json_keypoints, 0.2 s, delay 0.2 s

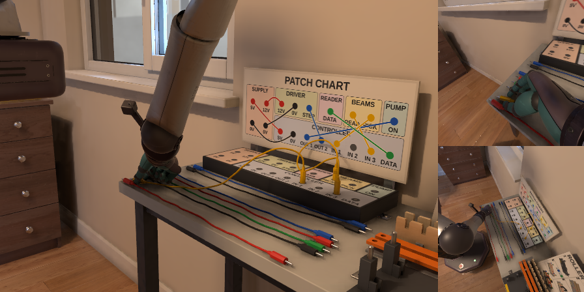R 382 112 14, -21 61 -76, 94 33 0, 4, tips 17 33 125, 16 60 126, 6 44 74, -10 40 66, -21 39 60. Base. Camera -98 -701 332, 64 73 -25, 75 -66 1
{"arm": {"points": [407.6, 39.1, 105.5, 370.8, 108.1, 13.8, 393.0, 116.0, 13.8], "thumb": [16.6, 33.4, 125.0], "index": [15.7, 60.4, 125.9], "middle": [5.8, 43.5, 74.3], "ring": [-9.9, 40.3, 66.1], "little": [-21.4, 39.0, 59.6]}, "base": [0.0, 0.0, 0.000]}

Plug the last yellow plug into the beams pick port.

{"arm": {"points": [407.1, 39.6, 102.4, 372.0, 109.2, 10.6, 390.9, 115.9, 10.6], "thumb": [16.0, 43.0, 122.6], "index": [17.0, 51.1, 123.5], "middle": [6.2, 43.6, 73.7], "ring": [-9.9, 40.3, 65.3], "little": [-21.0, 39.1, 59.4]}, "base": [-0.1, 0.1, 0.000]}
